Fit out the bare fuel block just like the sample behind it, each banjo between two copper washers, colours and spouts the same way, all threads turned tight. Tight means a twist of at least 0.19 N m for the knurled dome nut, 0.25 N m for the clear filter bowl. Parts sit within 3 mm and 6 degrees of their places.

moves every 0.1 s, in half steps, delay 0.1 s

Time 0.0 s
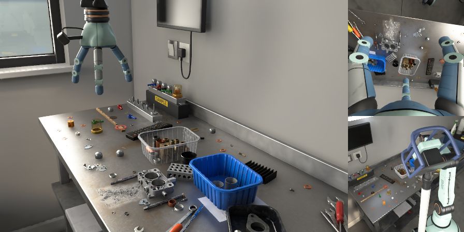C520 R454552454499600500484500599142t500418647i571541647m429541647e368485443

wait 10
B501499501
B502497502
B505493504
B507490506
B510487507
B512484509
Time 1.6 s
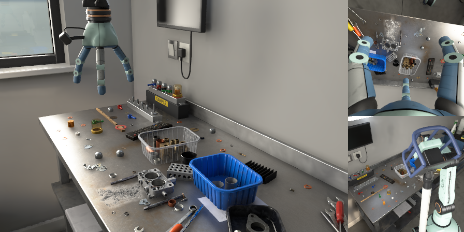C520 R456552453499600500483500599142t500418647i571541647m429541647e371485441

B514480511
B516478513
B518475515
B520473516
B522471517
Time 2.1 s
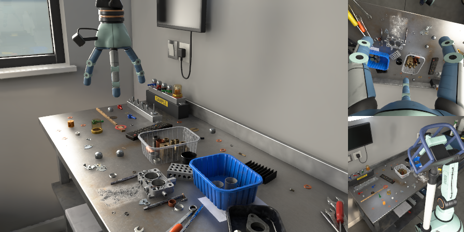C520 R465552449499600500479500598142t500418647i571541647m429541647e380485433

B523469518
B525467519
B526466520
B526464521
B527463522
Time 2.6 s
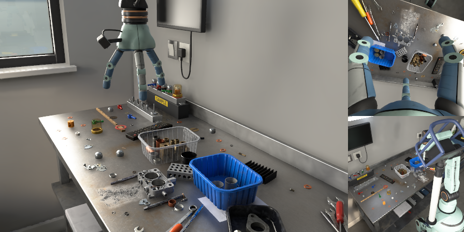C520 R481552442499600500472500596142t500418647i571541647m429541647e397485421

B528463522
B529462522
B528462522
B528462523
B528463522
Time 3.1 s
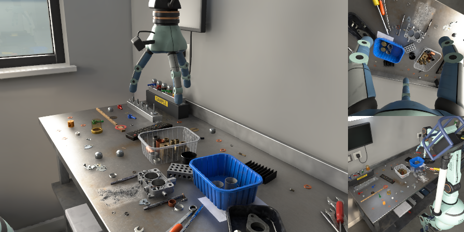C520 R499552436499600499464500593142t500418647i571541647m429541647e417485407

B528463522
B527464521
B525466520
B524468519
B523469518
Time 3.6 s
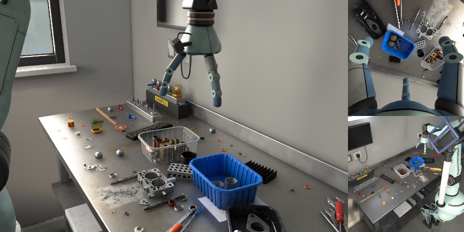C520 R518552431499600499456500590142t500418647i571541647m429541647e438485396

B522470517
B521472516
B519475515
B517477514
B514481511
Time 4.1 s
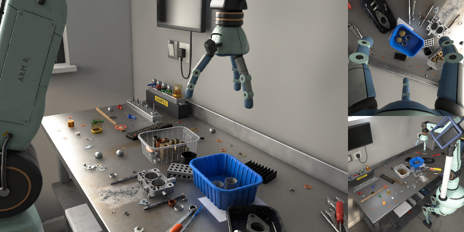C520 R532552429499600499450500587142t500418647i571541647m429541647e456485388

B512484509
B510486508
B507489507
B505492505
B503496502
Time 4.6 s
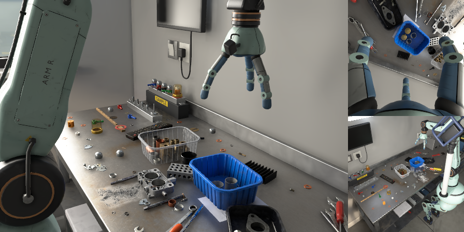C520 R540552428499600499447500585142t500418647i571541647m429541647e465485385

hold
hold
hold
hold
hold
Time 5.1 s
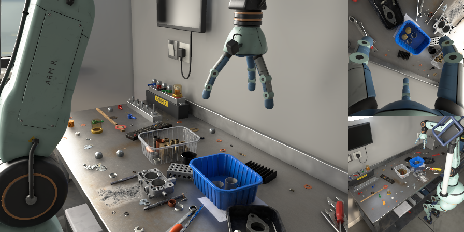C520 R541552428499600499447500585142t500418647i571541647m429541647e466485384

hold
hold
R533500511500496500500t500509500i492495500m508495500
R566500524500492498500t500512500i490494500m510494500
R587502533500490498500t500511500i490495500m510495500
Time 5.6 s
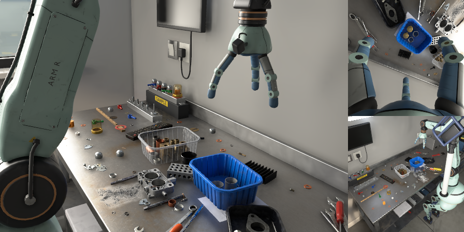C520 R546552429500600500445500584138t500423647i567538647m433538647e469486386

R593502533500488500500t500508499i491495499m509495499
R595502533502488500500t500506500i491495500m509495500
R593506533502488498500t500505500i491494500m509494500
R591520533500488498500t500506500i490494500m510494500
R585540532500488498500t500507500i490494500m510494500
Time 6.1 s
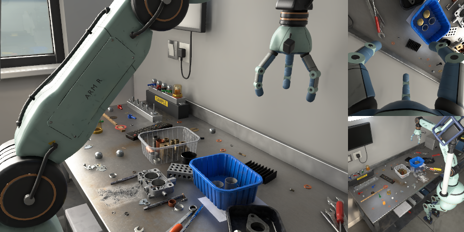C520 R571553438499600500436500577107t500435647i552530647m448530647e493501397

R576562527500488498500t500508500i490495500m510495500
R560576522500488498500t500508500i490494499m510494499
R547586517500488500500t500508500i490494495m510494495
R539594514500488500500t500508500i490494491m510494491
R529598511500488498500t500509500i488493487m512493487
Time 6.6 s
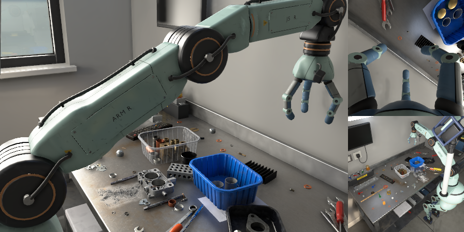C520 R588572445499600500428500569075t500447647i537521644m463521644e512525406

R521598508500488498500t500511496i490494490m510494490
R516598506500488498500t500512492i490495494m510495494
R514598505500488498500t500512489i497499498m504498498
R510600503500488498500t500512489i495497499m505497499
R508598503502488500500t500510493i497498500m503498500
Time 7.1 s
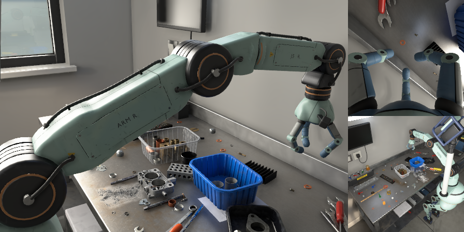C520 R593600447500600499420500560044t500465638i524514633m477514633e515532408

R504588502502490500500t500508497
R502570500500492498500t500506499
R500540500t500495503i498499499m503499499
Rt500496501i495497497m505497497
Rt500502499i501500500m499500500
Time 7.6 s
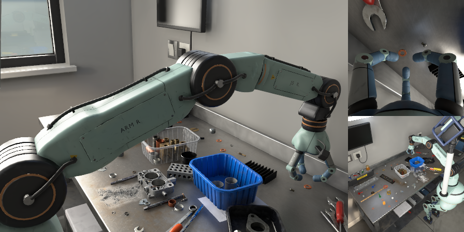C520 R593618447500600500416500554034t500472634i520512632m480512632e517538409

R500498500500498500500t500506498i501501501m498501501
hold
R500500500500500500500
R502502500
R510518497
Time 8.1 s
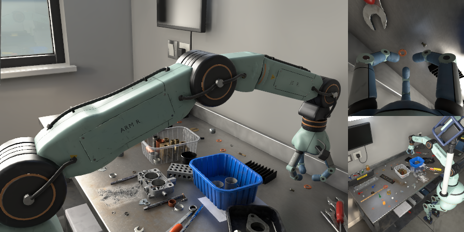C520 R593618447500600500416500554032t500476633i520512633m479512633e517538409

R517532494
R513524495
hold
hold
hold
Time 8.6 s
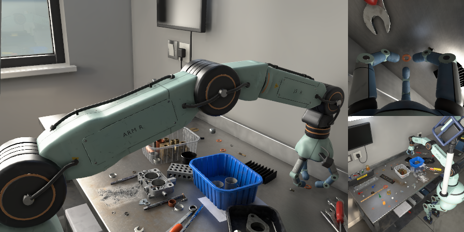C520 R596622446500600500416500554032t500476633i520512633m479512633e519542408

hold
R500502500
R500506500
R500510500
R500510502
R500510502
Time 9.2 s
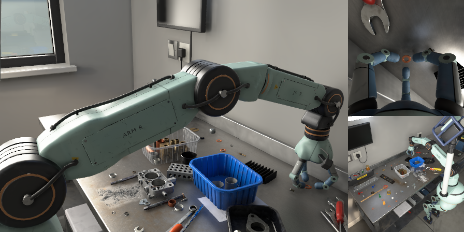C520 R596624446500600500416500554032t500476633i520512633m479512633e519543409

R500510500
R500510500
R500500500
hold
hold
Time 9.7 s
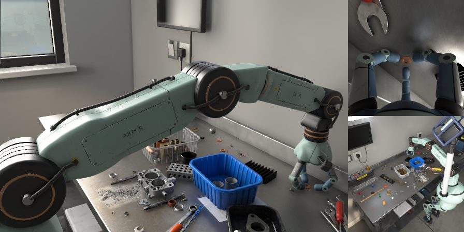C520 R596625446500600500416500554032t500476633i520512632m479512633e520543409

hold
Ri501500500
hold
Rt500505500i496497500m504497500
hold
Rm504497500
R500502500t500504500i496498500m505498500
Ri496498500m505498500
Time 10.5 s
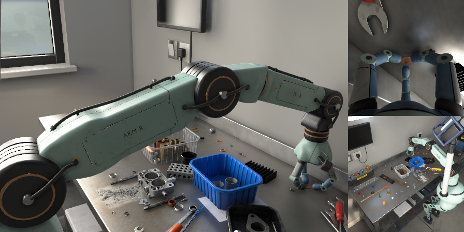C520 R596625446500600500416500554023t500481633i517510632m483510633e520543409

Rt500503500i496498500
Rt500504500i496498500m504497500
Rt500504500i496498500m504497500
Rt500500499i499499499m501499499
Rt500502497i496497496m504497496
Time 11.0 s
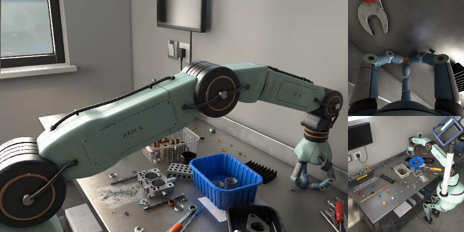C520 R596625446500600500416500554015t500484633i513508633m487508633e519543409

Rm505497496
hold
Rm505498497
hold
hold
R500494500
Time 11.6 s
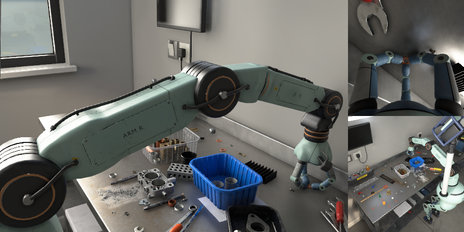C520 R596625446500600500416500554015t500483632i513507632m487507632e520543409

R500484500
R500468500
R500452498
R496430498
R488414495
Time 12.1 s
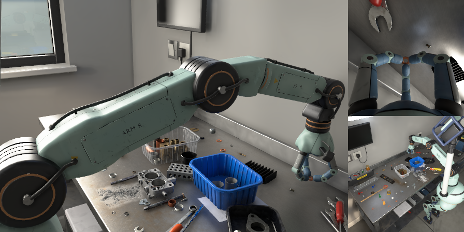C520 R596617446500600500416500554015t500483632i513507632m487507632e519541408

R471416485
R452428475
R433452467
R419474460
R414490457
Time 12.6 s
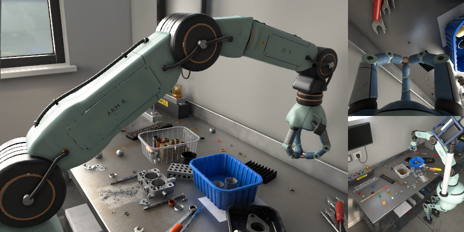C520 R583598440500600500416500554015t500483632i513507632m487507632e508519403

R416496458
R427500465
R444500472
R467500485
hold
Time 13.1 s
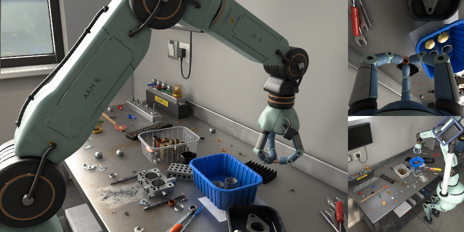C520 R564597430501600500416500554015t500483632i513507632m487507632e492500396

hold
hold
hold
B500502500
B500504500
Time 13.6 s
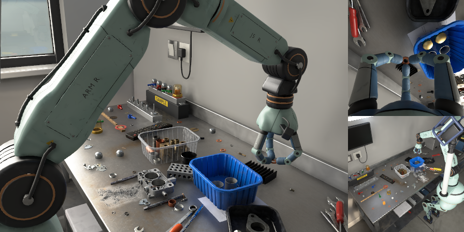C520 R564597430500600500416500554015t500483632i513507632m487507632e492500395

B500507500
B500511500
B500514500
B500517500
B500519500
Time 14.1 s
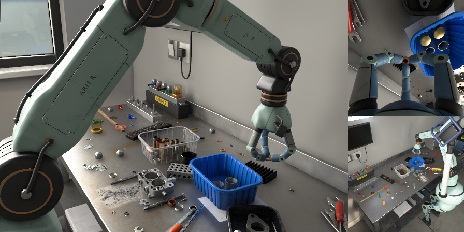C520 R561597435500600500416500554015t500483632i513507632m487507632e489500399

B499522500
B499524500
B500527500
B500529500
B500531500
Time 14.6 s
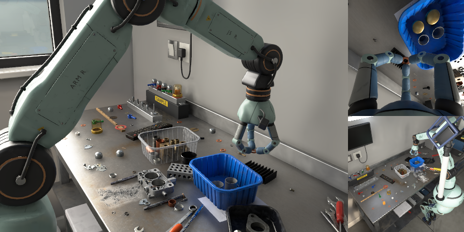C520 R554597446500600500416500554015t500483632i513507632m487507632e482500410

B500533500
B499534500
B499535500
B500537500
B500538500
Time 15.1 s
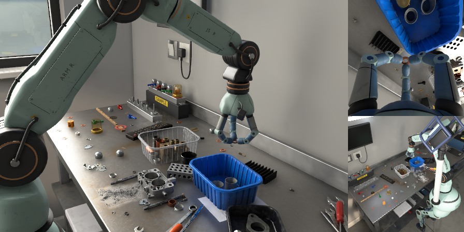C520 R543597462500600500416500554015t500483632i513507632m487507632e473500425

B500539500
B499539500
B499539500
B500539500
B500539500
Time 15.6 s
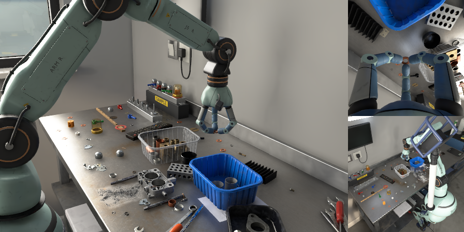C520 R532597480500600500416500554015t500483632i513507632m487507632e461500443

B499538500
B499537500
B500536500
B500535500
B500534500
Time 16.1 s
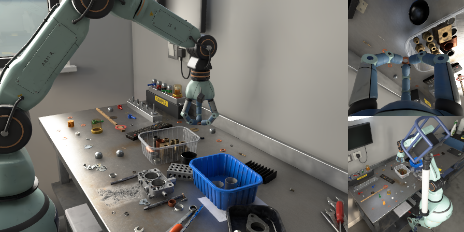C520 R521597497500600500416500554015t500483632i513507632m487507632e450500461

B500532500
B499529500
B499527500
B500525500
B500523500
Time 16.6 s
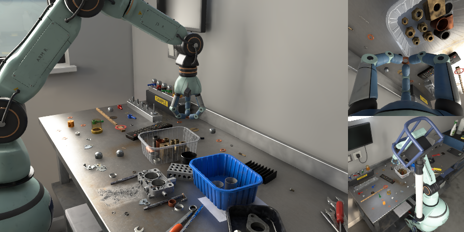C520 R512597511500600500416500554015t500483632i513507632m487507632e441500475

B500521500
B500519501
B500515501
B500512500
B500509499
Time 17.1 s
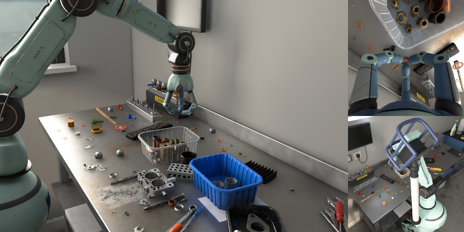C520 R506597520500600500415500553015t500483632i513507632m487507632e435500485

B500506500
hold
hold
hold
hold
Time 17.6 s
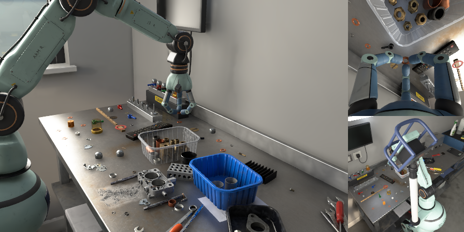C520 R505597521500600500415500553015t500483632i513507632m487507632e433500487

Ri497497498m506498496
hold
hold
R495500508500502500500
R490500519500506500500
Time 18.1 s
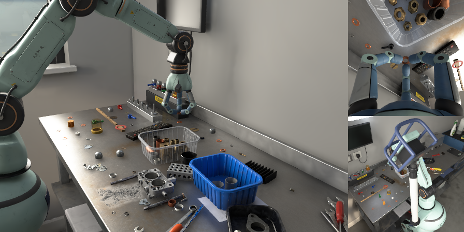C520 R505597522500600500416500554015t500483632i514507632m488508632e433500487

R480500538500514500500
R472500556500520500500
R463500575500526500500i495498497m504497497
R455500588502532500500
R451500596502534500500
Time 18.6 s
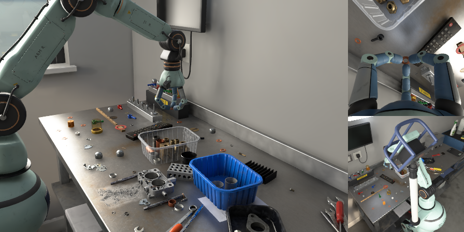C520 R498597536500600500427500568015t500483632i514507632m488507632e431500491

R453500592500532502500
R453500592502534502500
R451500596502534500500
R451500592502532500500
R451500596502534500500
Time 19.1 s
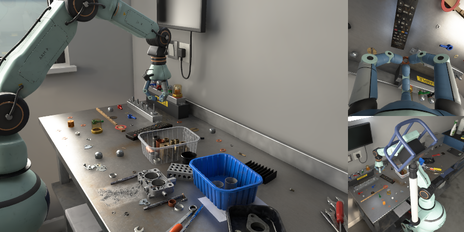C520 R485597562500600499452501588015t500483632i513507632m487507632e428504502

R453504596502534502500
R453510592502534502500
R453524590502534500500
R458536582502532500500
R472548558502528500500
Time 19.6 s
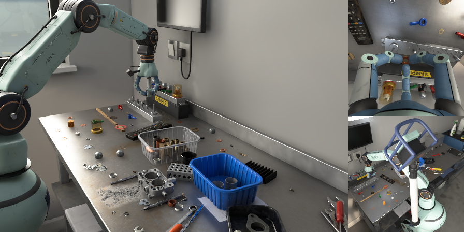C520 R471601588500600500482500598015t500483632i513507632m487507632e426513516

R485552531502522500500
R495534512
hold
R500500500500500500500
hold
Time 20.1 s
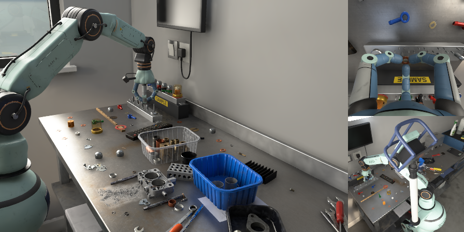C520 R468609594500600500495500600015t500483632i513507632m487507632e426520523

hold
R509506493
R517510488
R513508491
hold
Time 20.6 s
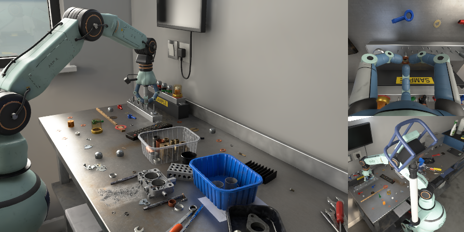C520 R471611592500600500495500600015t500483632i513507632m487507632e427520522

hold
R500500500
R500502500
R500506500
R500508500
R500510500
R500510500
